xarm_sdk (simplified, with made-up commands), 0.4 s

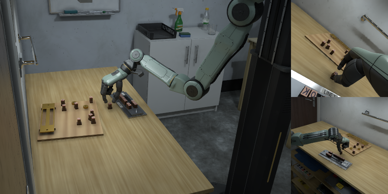R 557 -332 50, 14 1 -99, 98 13 14, 10, tips 20 36 149, 21 77 150, 8 53 89, -13 48 79. Base. Camera 795 1110 774, -26 -86 -43, -96 26 4
arm.set_servo_cartesian([557.0, -332.3, 50.0, 172.2, 0.3, 97.3])
arm.set_gripper_position(77)
arm.move_thumb(19.9, 35.6, 149.0)
arm.move_index(21.0, 77.2, 149.8)
arm.move_middle(8.3, 52.9, 89.4)
arm.move_ring(-13.4, 48.3, 79.3)
base.move(0.0, 0.0, 0.0)

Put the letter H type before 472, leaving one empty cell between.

arm.set_servo_cartesian([557.0, -332.7, 42.2, 172.2, 0.3, 94.2])
arm.move_thumb(19.8, 35.7, 149.0)
arm.move_index(20.3, 77.8, 150.2)
arm.move_middle(8.3, 52.9, 89.6)
arm.move_ring(-13.3, 48.2, 79.1)
